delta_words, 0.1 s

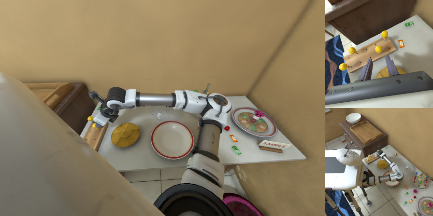R -299 414 334, -62 77 15, 22 -1 97, 36. Base. Head 34 44. Camera 1332, 0 69 72, 100 0 0

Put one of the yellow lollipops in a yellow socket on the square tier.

R left 5 down 5 away 1 tipaway 0 B500500500
